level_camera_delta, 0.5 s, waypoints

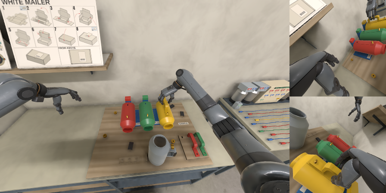R 153 508 515, -1 100 0, -99 -1 -10, 32, tips 17 23 124, 26 71 125, 6 71 125, -13 41 61. L -405 386 371, -1 100 0, -35 0 -94, 87, tips 17 5 123, 28 -98 125, 6 -99 125, -17 -99 121. Base. Head -5 41. Camera 723, 0 66 75, 100 0 0

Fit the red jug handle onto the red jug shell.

R500485500500500500501t500499500i500500500m500500500r500499505 L500500500500500500501t500501501i500500500m500500500r500500500 B500500500 E500500
